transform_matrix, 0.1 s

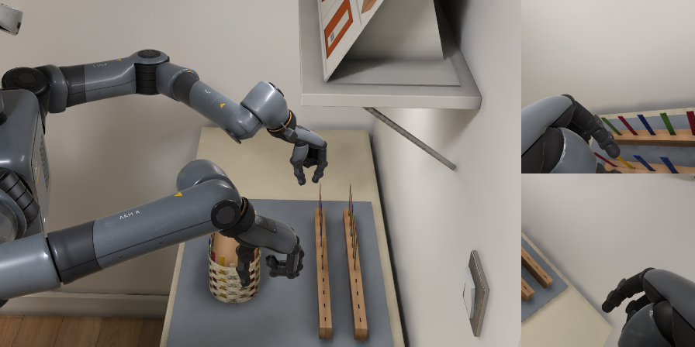R 517 -372 305, 0 0 -100, 100 0 0, 45, tips 17 5 123, 27 88 125, 6 44 74, -13 40 67. L 680 68 198, -1 -10 -99, -91 -41 5, 5, tips 17 -31 124, 25 -62 125, 6 -44 75, -13 -40 67. Base. Camera 332 -1339 1134, 14 83 -54, 99 -17 0
right matrix: 0.000 1.000 0.001 0.517 1.000 0.000 -0.005 -0.372 -0.005 0.001 -1.000 0.305; gripper: 0.045; thumb: 0.017 0.005 0.123; index: 0.027 0.088 0.125; middle: 0.006 0.044 0.074; ring: -0.013 0.040 0.067
left matrix: 0.409 -0.912 -0.013 0.680 -0.908 -0.406 -0.100 0.068 0.086 0.052 -0.995 0.198; gripper: 0.005; thumb: 0.017 -0.031 0.124; index: 0.025 -0.062 0.125; middle: 0.006 -0.044 0.075; ring: -0.013 -0.040 0.067
base: 0.000 0.000 0.000

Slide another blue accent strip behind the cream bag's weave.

right matrix: -0.001 1.000 0.001 0.517 1.000 0.001 -0.005 -0.372 -0.005 0.001 -1.000 0.306; middle: 0.006 0.044 0.075
left matrix: 0.440 -0.897 0.044 0.691 -0.895 -0.442 -0.054 0.069 0.068 -0.016 -0.998 0.204; gripper: 0.004; thumb: 0.017 -0.032 0.124; ring: -0.013 -0.040 0.066
